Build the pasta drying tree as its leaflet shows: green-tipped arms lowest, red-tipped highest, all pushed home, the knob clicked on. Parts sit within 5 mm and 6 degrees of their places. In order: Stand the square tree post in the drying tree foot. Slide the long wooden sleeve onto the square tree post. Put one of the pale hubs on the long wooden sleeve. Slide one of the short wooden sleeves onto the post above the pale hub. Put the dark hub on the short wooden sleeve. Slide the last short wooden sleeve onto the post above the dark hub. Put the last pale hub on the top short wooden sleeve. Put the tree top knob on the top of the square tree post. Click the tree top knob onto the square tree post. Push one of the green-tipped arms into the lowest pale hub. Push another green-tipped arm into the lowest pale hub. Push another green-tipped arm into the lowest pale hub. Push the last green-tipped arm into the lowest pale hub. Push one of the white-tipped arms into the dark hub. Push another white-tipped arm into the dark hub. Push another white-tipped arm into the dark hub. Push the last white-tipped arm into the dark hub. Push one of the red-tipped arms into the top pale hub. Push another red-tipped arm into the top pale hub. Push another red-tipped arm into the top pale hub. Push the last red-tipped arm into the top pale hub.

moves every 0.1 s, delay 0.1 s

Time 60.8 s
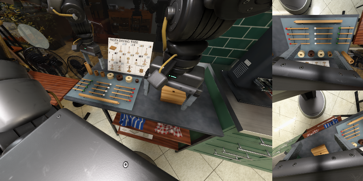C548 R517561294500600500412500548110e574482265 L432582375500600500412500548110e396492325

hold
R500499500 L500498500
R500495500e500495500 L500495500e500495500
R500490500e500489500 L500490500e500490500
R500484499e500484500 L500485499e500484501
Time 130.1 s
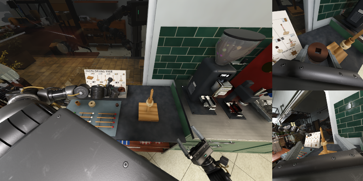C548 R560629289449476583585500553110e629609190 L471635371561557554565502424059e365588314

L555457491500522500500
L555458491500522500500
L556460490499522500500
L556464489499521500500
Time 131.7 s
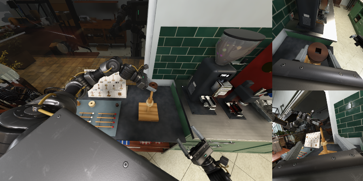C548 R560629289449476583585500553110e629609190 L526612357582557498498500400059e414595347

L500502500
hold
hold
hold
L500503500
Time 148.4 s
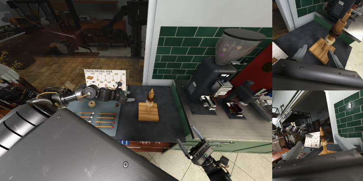C548 R560629289449476582585500553110e629609190 L483642360571558540550498414070e375602315

L437525511500482500500
L436525511500482500500
L436526511500482500500e480485471
L435525511500481500503
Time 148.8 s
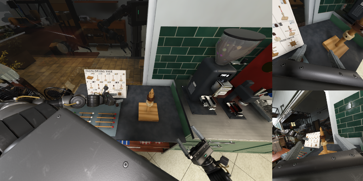C548 R560629289449476582585500553110e629609190 L460651364561558554568497426075e361592302

L435526511500480500500
L435526511501480500500
L434526511501479501500
L435526510500479501500
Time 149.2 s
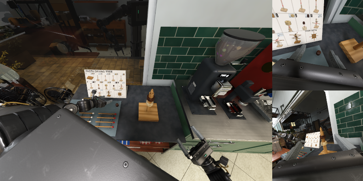C548 R560629289449476582585500553110e629609190 L430663369542558570587497450078e356589292

L435525509500479501500
L435525509500479501500
L440524508500481501500
L445522507500483501500
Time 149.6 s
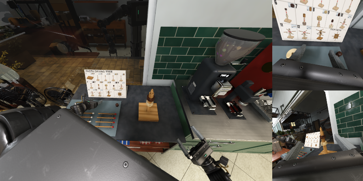C548 R560629289449476582585500553110e629609190 L403672373520558579597499476078e355591284

L454520506500485501500
L464519504500488500500
L476519502500492500500
L485516501500495500500
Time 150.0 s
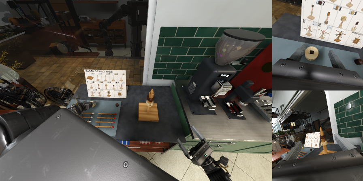C548 R560629289449476583585500553110e629609190 L385681376505558581600499495078e356596280

L493512501500497501500
L498508500
L500505500
hold
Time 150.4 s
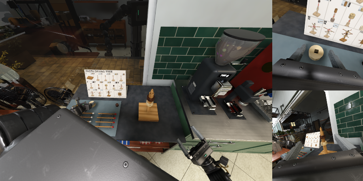C548 R560629289449476583585500553110e629609190 L382685376502558582600500498078e359601279

hold
hold
L501503501
L501508503
L501515506
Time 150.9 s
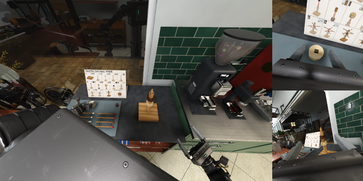C548 R560629289449476583585500553110e629609190 L383686376502558582600500498078e359602279

L500520508
L500521508
L500519508
L500514506
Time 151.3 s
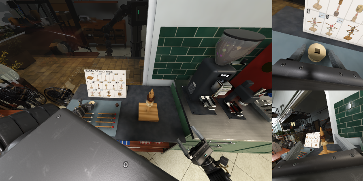C548 R560629289449476583585500553110e629609190 L383694380502558582600500498078e364609281

L500509503500500500460
L500504501500500500460
L500501500500500500460
hold
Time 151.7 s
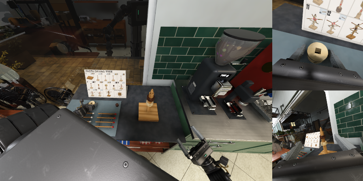C548 R560629289449476583585500553110e629609190 L383698381502558582600500498078e368613282

hold
L500499500
hold
L500499500500500500460
L500500500500500500490
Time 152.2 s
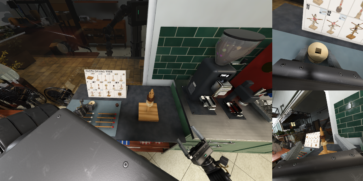C548 R560629289449476583585500553110e629609190 L383698381502558582600500498059e368612282

L500500500500500500490
L500499500500500500490
L500495500
L500490500
L502482500
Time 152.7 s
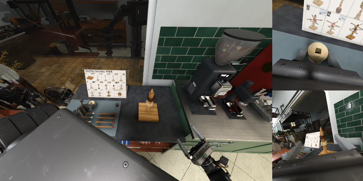C548 R560629289449476583585500553110e628609190 L383697381502558582600500498059e367612282

L505475499500502500500
L514468499500505500500
L525465498500508500500e483475501
L538464496501512500500e485475504
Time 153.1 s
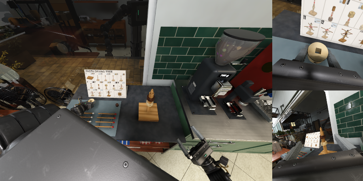C548 R560629289449476582585500553110e629609190 L387685381505558581600500494059e361604283

L548464495501515500500e487474510
L554464494500517499500e490474515
L557465494500519499500
L558465493500519499500
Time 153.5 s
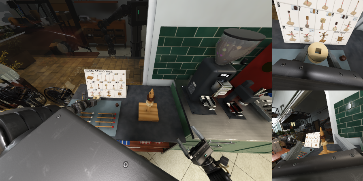C548 R560629289449476583585500553110e629609190 L407670378523558578596500472059e356593286

L557465493500519500500
L558465492500519500500
L558465492500519499500
L558465492500519499500
